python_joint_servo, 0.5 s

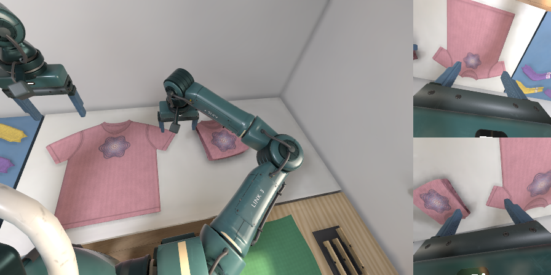R joints 105 54 -89 101 -85 95 -130, 484 -257 941, 17 1 -99, 3 100 1, 96. L joints 135 12 -110 73 -46 96 -125, 456 42 1074, 0 0 -100, 0 100 0, 91. Torso joints 253. Base. Camera 51 -209 1444, 58 -21 -78, -22 -97 10
right.servo_j([1.840, 0.936, -1.547, 1.770, -1.488, 1.655, -2.275])
right.gripper.move(0.096)
left.servo_j([2.349, 0.214, -1.925, 1.273, -0.810, 1.670, -2.183])
left.gripper.move(0.091)
torso.move(0.253)
base.move(0.000, 0.000, 0.000)

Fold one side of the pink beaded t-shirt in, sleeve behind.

right.servo_j([1.800, 0.803, -1.560, 1.673, -1.549, 1.594, -2.244])
right.gripper.move(0.050)
left.servo_j([2.353, 0.206, -1.912, 1.484, -0.799, 1.532, -2.021])
left.gripper.move(0.050)
